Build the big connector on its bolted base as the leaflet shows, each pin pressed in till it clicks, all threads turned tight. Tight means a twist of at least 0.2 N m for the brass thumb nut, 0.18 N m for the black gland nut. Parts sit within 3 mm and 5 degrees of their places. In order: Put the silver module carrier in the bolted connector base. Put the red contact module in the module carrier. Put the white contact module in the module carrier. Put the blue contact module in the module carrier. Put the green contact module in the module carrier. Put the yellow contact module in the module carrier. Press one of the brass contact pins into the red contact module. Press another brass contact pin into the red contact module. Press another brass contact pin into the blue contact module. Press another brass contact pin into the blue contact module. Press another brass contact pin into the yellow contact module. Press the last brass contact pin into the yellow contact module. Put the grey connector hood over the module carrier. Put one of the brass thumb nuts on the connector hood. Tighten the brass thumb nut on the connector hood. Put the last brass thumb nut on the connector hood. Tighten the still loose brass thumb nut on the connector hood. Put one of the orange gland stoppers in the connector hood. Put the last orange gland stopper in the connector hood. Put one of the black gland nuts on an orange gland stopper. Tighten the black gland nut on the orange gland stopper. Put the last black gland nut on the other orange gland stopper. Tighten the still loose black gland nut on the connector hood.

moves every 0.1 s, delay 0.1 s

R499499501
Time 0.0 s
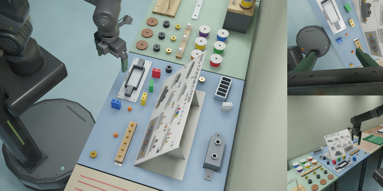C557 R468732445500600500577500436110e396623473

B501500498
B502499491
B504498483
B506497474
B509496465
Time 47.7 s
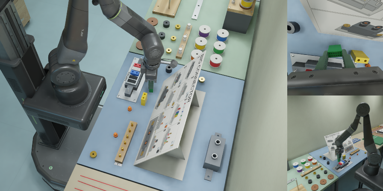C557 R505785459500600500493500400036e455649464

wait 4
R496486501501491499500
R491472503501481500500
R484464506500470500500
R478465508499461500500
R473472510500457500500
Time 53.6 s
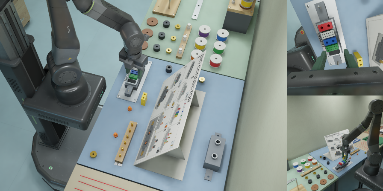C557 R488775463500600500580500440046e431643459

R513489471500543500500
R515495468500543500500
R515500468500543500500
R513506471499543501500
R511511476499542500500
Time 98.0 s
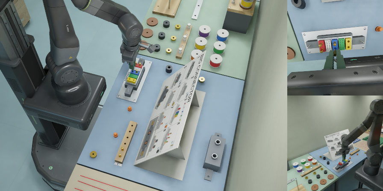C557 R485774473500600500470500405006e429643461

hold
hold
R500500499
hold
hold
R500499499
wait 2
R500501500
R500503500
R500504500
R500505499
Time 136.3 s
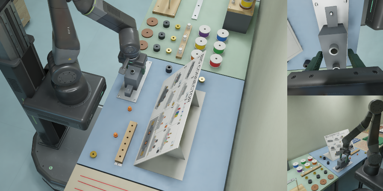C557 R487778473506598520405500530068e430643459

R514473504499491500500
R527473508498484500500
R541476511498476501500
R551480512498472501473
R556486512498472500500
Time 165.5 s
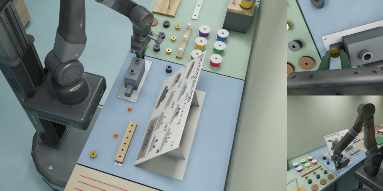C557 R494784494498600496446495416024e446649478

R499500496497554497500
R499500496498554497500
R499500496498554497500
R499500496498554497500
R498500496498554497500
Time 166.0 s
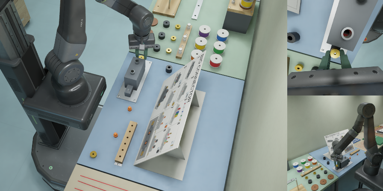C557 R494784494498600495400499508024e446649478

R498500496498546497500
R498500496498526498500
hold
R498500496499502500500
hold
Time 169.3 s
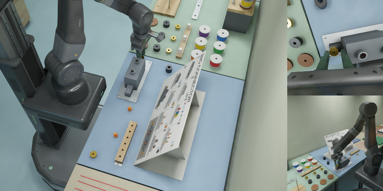C557 R494781493498600494480494402031e444648476

R500499499501448503500
R500500500501447503500
R500500500501447503500
R500500500501447503500
R500503499501448503500
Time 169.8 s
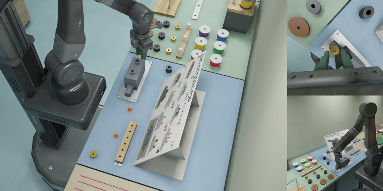C557 R493781493498600494570497429031e444648476

R499507499501448502500
R499508499501447502500
R499506499501449503469
R500503499500467502500
hold
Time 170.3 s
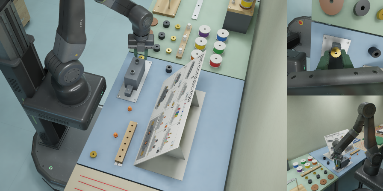C557 R493784493498600494599503514031e446649478

R499499499500498500500
hold
hold
R498499499500503501500
R498500499500520500500
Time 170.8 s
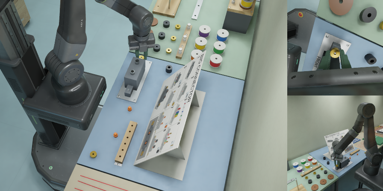C557 R494784493499600494598502519024e446649478

R498500499500540498500
R498500499499551497500
R498500499499554497500
R499500499499554497500
R499500499499553497500
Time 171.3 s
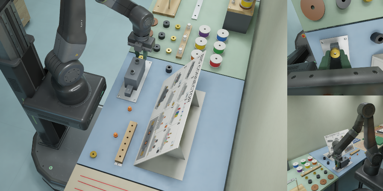C557 R494784493498600495583499444024e446649478

R499500499498553496500
R500500498498553496500
R500500498498553497500
R500500498498553497500
R500500497497552497500
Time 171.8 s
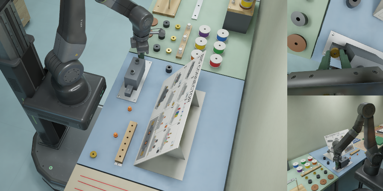C557 R493784494498600496499496400024e446649478

R500500497497552497500
R500500496497553497500
R500500496497553497500
R499500496497553497500
R499500495498553497500
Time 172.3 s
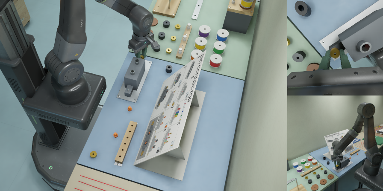C557 R494784494498600495416496445024e446649478

R499500495498553497500
R498500495498553498500
R498500495498552498500
R498500495497550497500
R497500495497533498500
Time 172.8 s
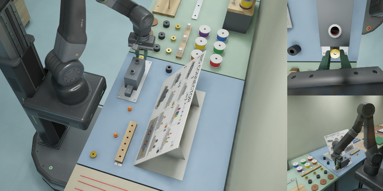C557 R494784494498600496408500539024e446649478

R497500495498513499500
hold
hold
R499499499500500500500
hold
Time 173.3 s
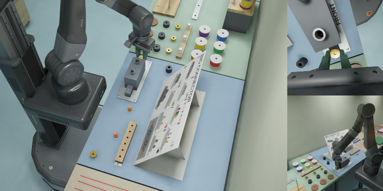C557 R494784494499600496418501557024e446649478

hold
hold
R499500499500500500500
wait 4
R499500499500500500500
hold
hold
hold
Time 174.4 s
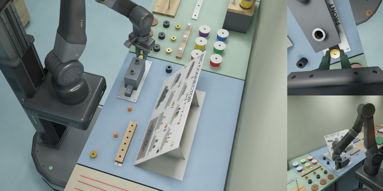C557 R494784494499600496418501558024e446649478

R500500500500500500510
R500500500500500500507
hold
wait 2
R499499499
R499497498499491501500
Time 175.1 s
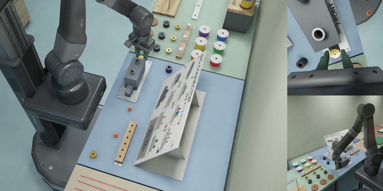C557 R494784494499600496418501558031e447649478

R498494496499470502500
R497492496500454503500
R498492497500449503500
R499494499501448503500
R499497499501447503500
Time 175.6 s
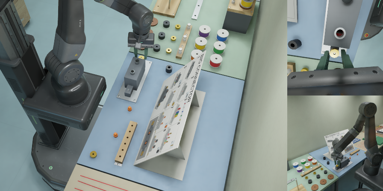C557 R493781493498600494401497484031e444648476

R500499499501447503500
R500499499501447503500
R500500500501448503500
R500500500501448503500
R500500499501447503500
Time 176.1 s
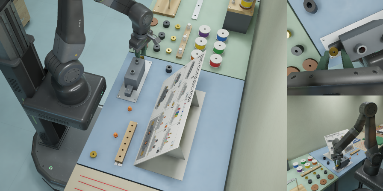C557 R493781493498600494458494409031e444648476

R499499499501447503500
R499499499501448503500
R500500499501448503500
R500502499501447503500
R500505500501447503500
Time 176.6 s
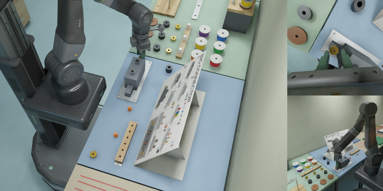C557 R493781493498600494553496415031e444648476

R499508500500456503500
R499507499500476501500
R500504499500492500469
hold
hold
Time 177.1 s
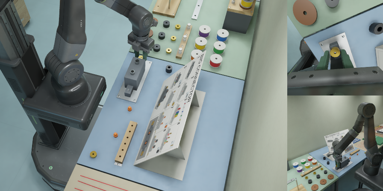C557 R493784493498600494583498444031e446649478

hold
hold
hold
R499500499500509499500
R499500499500529498500
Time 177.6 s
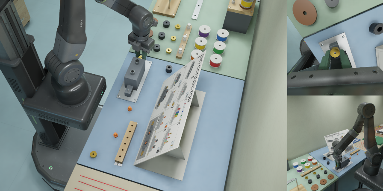C557 R493784493498600494580498440024e446649478

R499500499500545497500
R500500499499551497500
R500500499498553497500
R500500498498553496500
R501500497497553496500
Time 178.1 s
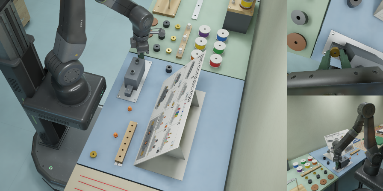C557 R493784494498600496501496400024e446649478

R501500497497553497500
R501500496497553497500
R500500496497553497500
R500500495497553497500
R500500495497553497500
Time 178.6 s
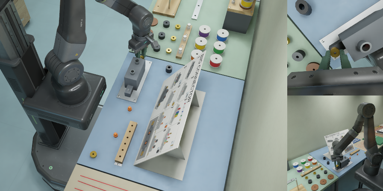C557 R493784494498600496417496444024e446649478

R499500494497553497500
R499500494497553497500
R498500494498553497500
R497500494498553497500
R497500494497545498500
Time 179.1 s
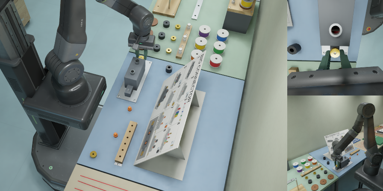C557 R494784494499600496407500537024e446649478

R496500494497525500500
hold
hold
R499499499500500500500
hold
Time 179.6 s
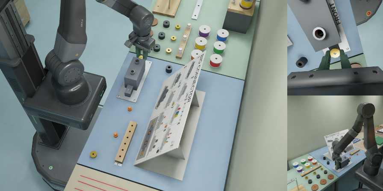C557 R494784494499600496418501557024e446649478

hold
hold
R500500499500500500500
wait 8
R500500499500500500510
R500500500500500500507
hold
hold
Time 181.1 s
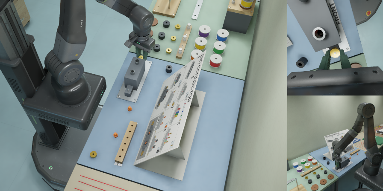C557 R494784494499600496418501557024e447649478

hold
hold
R499498498499493500500
R497495495498474502500
R495492494499456503500
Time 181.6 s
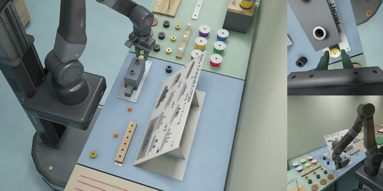C557 R494784494499600496416501554031e446649478

R497492496501448503500
R499494498501447503500
R499497499501448503500
R499499500501448503500
R500500499501447503500
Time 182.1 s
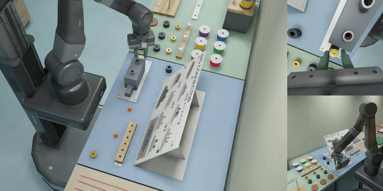C557 R493781493498600494409496458031e444648476

R500500499501447503500
R500500499501448503500
R500500499501448503500
R500500499501447503500
R500499499501447503500
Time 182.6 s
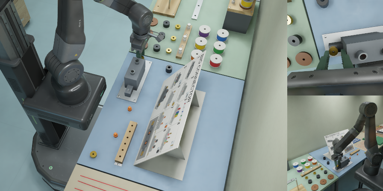C557 R493781493498600495485494401031e444648476

R499499499500447503500
R500501499501447503500
R500505499501447503500
R500508499501454502500
R499507500500474501500
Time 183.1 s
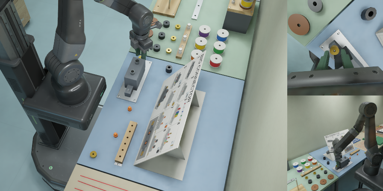C557 R493782493498600494573497432031e445648477

R499505500500492500469
R500502499500499500500
hold
hold
hold
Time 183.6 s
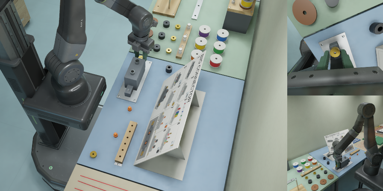C557 R493784493498600494582498443024e446649478

hold
R499500499500507500500
R499500499500526499500
R499500499499544497500
R500500499499551496500
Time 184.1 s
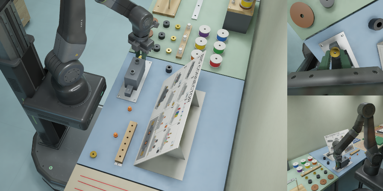C557 R493784493497600495566498424024e446649478

R500500498498548496500
R501500498498536497500
R501500497498524498500
R501500497498519498500
R501500496498518498500
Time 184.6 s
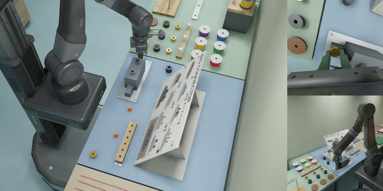C557 R493784494498600495504496400024e446649478

R501500496498517499500
R501500496498522499500
R501500496498535498500
R501500495497547497500
R501500494497552497500
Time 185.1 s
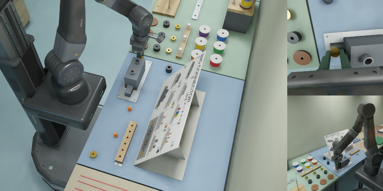C557 R493784494497600496456496411024e446649478

R500500494497549497500
R500500493497536498500
R499500493497523499500
R499500492497518499500
R499500492497518499500
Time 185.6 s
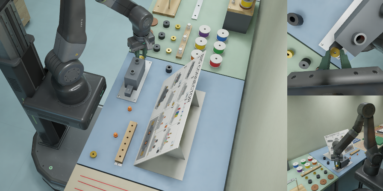C557 R493784495498600497409497458024e446649478

R498500492497518499500
R498500492497522500500
R498500492497535499500
R497500492497543499500
R497500492497535499500
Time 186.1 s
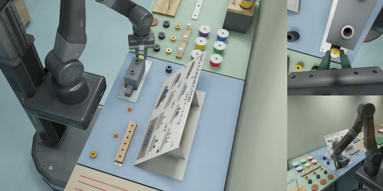C557 R494784495499600497400499505024e446649478

R499500499500489500500
hold
R500500501
hold
hold
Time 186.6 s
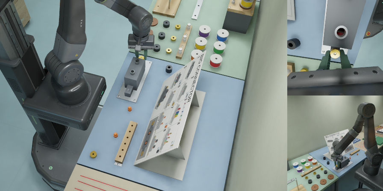C557 R494784494500600496400500504024e446649478

R500500500500511500500
R500500500500520500500
R500500500501516500500
R499500501501508500500
hold
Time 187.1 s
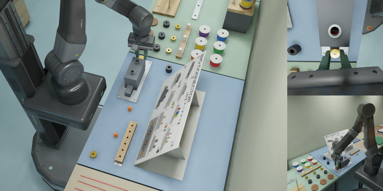C557 R494784494499600497402500521024e446649478

hold
R499500500500500500500
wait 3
R499500500500501500510
R499500500500501500506
hold
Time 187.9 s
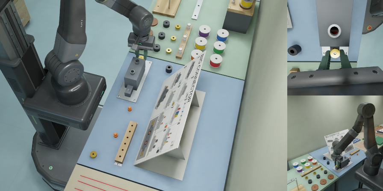C557 R494784494499600496402500521024e446649478

hold
R500499499
hold
hold
R499489500501501500500
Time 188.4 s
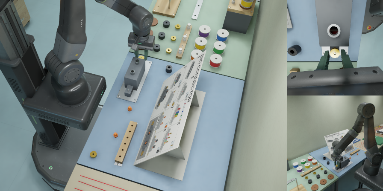C557 R494784494499600496402500522030e446649478

R499476499
R496463488500494500500
R491456476500485500511
R485464461501476499500
R481480448501468500500
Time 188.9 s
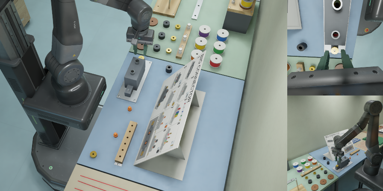C557 R491768488500600497400500508030e429643462

R479494442500462500500
R479502442500459500500
R479505444500458500500
R480506446500458501500
R481506448499459501500
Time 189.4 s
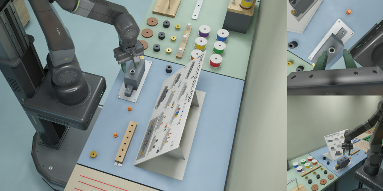C557 R481766458501600500420501440041e413643453

R481506449499459500500
R481507450499459500500
R481508450499459500500
R480510448499460501500
R478512446499462501500
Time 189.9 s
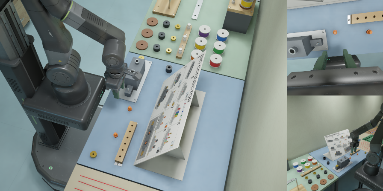C557 R471769431501600501483501401041e414643456

R478514444499463501500
R477516443499464500500
R476518443499466500500
R476519444498468501500
R477520447498471501500
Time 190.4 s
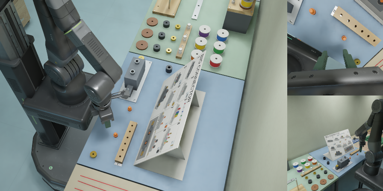C557 R459777401501600502547501412041e431644443

R479519451499475501500
R483517461499480501500
R488515472498486500500
R493510484499492500500
R497505494
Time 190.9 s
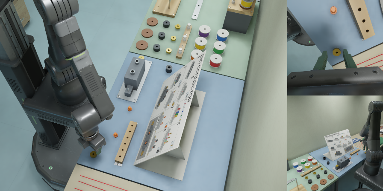C557 R450786380500600501576500435041e438648426

hold
hold
hold
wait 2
R500500502
hold
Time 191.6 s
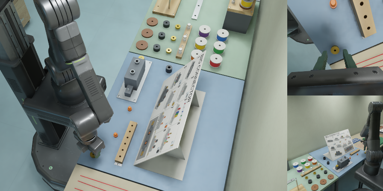C557 R450787380500600501577501436041e438649425

hold
hold
R500505500499500500500
R499511500
R499514500
R500513500
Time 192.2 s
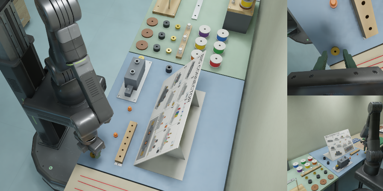C557 R449790380500600500577500436041e441650422

R500508501
hold
hold
R500499500500500500460
hold
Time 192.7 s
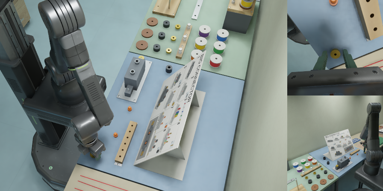C557 R449793380500600500577500436041e442651420

R500500501
hold
hold
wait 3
R504491509500498500500
R509482520500496500500
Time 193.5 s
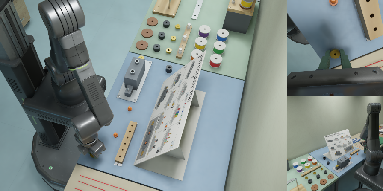C557 R449793380500600500577500436025e442650422

R515476534500493500500
R519474545500490500500
R521473550500488500500
R522474552501488499500
R523476552501487499500
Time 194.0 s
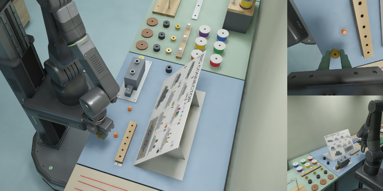C557 R459780401499600499587500450025e430643447

R523477552501487500500
R523477552501486500500
R523478553501484500500
R524481553501482499500
R524485552501479500500
